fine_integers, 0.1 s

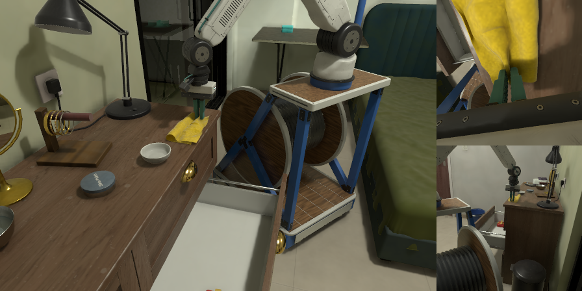R 159 -637 450, 0 0 -100, -75 -66 0, 7. Camera 1008 -1122 912, -71 47 -52, 56 83 0
15939,-63732,45024,-28596,13002,45,741

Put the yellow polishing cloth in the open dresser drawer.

16304,-64105,46706,-28589,13004,20,719
